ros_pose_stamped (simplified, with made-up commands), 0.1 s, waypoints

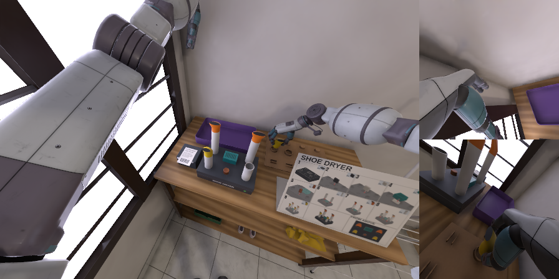R 691 -449 86, 1 -1 -100, 39 92 0, 34, tips 21 29 153, 34 82 155, 9 83 154. L 925 47 549, -27 23 -94, -96 -4 26, 119, tips 21 14 152, 30 -130 154, 6 -130 154. Base. Camera 133 -4 712, 69 -3 -72, -5 -100 0
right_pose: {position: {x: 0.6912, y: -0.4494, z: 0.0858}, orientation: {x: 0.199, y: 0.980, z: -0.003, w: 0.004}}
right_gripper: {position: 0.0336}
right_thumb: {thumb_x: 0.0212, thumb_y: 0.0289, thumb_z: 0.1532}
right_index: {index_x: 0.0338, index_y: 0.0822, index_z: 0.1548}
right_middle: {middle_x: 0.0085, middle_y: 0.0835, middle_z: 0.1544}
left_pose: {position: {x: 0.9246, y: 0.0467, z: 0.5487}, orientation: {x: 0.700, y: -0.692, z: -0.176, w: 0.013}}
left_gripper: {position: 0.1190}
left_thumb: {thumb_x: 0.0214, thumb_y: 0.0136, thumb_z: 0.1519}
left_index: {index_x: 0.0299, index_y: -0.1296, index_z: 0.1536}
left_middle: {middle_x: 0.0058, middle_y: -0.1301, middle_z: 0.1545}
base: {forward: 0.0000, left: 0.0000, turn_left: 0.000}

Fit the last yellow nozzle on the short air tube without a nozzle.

right_pose: {position: {x: 0.6652, y: -0.4291, z: 0.1416}, orientation: {x: 0.194, y: 0.981, z: -0.003, w: 0.003}}
right_gripper: {position: 0.0193}
right_thumb: {thumb_x: 0.0232, thumb_y: 0.0487, thumb_z: 0.1491}
right_index: {index_x: 0.0327, index_y: 0.0714, index_z: 0.1520}
right_middle: {middle_x: 0.0084, middle_y: 0.0736, middle_z: 0.1515}
left_pose: {position: {x: 0.9239, y: 0.0467, z: 0.5480}, orientation: {x: 0.700, y: -0.692, z: -0.175, w: 0.012}}
left_thumb: {thumb_x: 0.0214, thumb_y: 0.0135, thumb_z: 0.1519}
base: {forward: -0.0003, left: -0.0005, turn_left: -0.001}
